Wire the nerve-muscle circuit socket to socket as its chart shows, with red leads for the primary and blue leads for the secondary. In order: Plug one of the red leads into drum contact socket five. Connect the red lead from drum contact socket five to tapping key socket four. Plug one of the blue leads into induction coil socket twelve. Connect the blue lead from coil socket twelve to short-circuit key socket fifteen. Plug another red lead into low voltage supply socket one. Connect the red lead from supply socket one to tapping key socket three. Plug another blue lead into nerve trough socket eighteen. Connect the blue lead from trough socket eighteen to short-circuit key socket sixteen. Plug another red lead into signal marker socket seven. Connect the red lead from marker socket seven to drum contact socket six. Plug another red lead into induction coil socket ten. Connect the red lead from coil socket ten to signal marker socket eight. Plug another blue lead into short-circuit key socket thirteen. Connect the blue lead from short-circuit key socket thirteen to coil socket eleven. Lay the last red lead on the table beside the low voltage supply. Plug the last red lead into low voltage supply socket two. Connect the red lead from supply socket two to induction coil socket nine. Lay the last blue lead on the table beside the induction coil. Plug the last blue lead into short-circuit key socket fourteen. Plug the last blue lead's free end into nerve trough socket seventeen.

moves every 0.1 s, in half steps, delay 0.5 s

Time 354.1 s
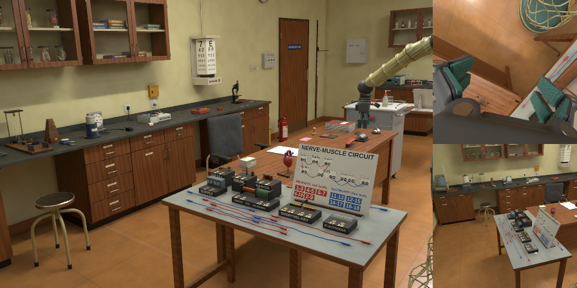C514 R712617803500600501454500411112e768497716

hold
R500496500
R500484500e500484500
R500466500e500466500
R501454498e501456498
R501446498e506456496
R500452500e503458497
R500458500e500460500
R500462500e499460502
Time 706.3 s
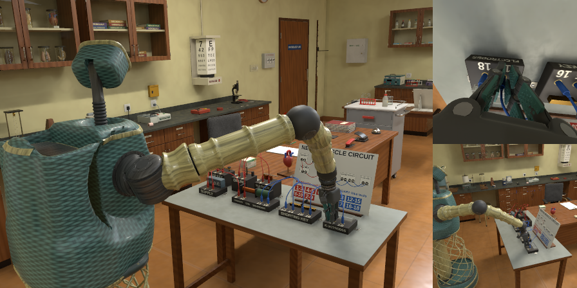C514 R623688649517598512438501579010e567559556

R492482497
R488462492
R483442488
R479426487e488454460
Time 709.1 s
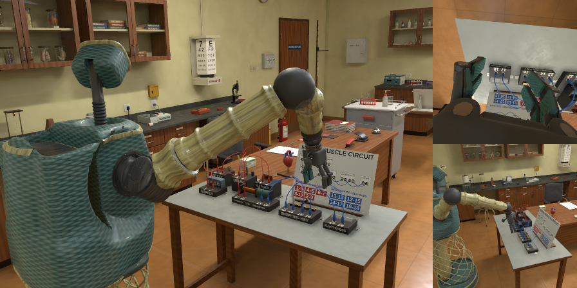C514 R599636623516598512438500579080e552527514

hold
hold
hold
hold
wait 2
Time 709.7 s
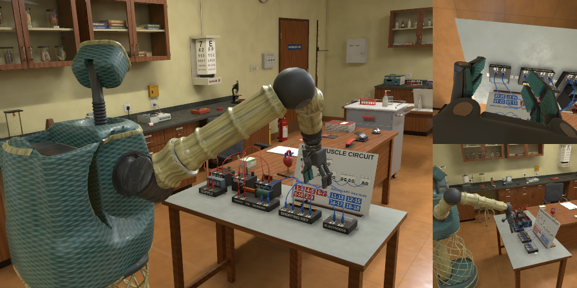C514 R599636623516598512438500579080e552527515

hold
hold
hold
hold
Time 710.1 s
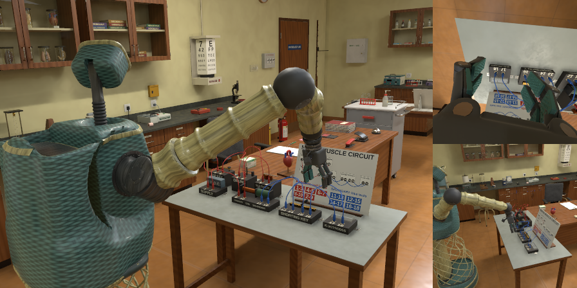C514 R599636623516598512438500579080e552527515

hold
hold
hold
hold
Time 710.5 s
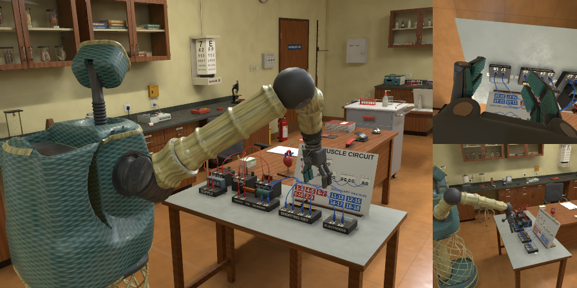C514 R599636623516598512438500579080e552527515

done
